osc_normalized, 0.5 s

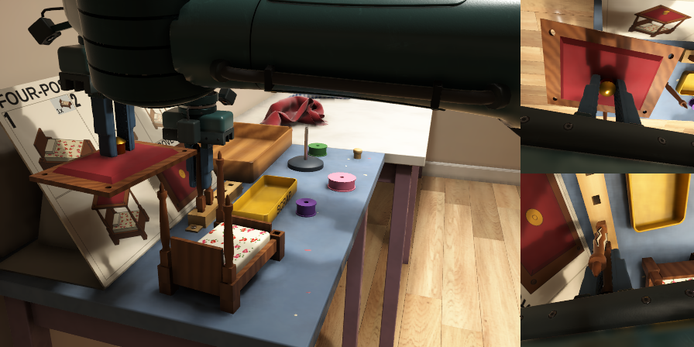R 619 -107 80, 0 1 -100, -99 -16 0, 12. L 580 119 211, 1 0 -100, 0 -100 0, 21. Base. Camera 136 566 391, 45 -83 -34, -88 -48 0

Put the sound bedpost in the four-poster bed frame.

[0.000, 0.000, 0.127, 0.000, 0.000, 0.000, 1.00, 0.000, 0.000, 0.000, 0.000, 0.000, 0.000, 0.84, 0.000, 0.000, 0.000]
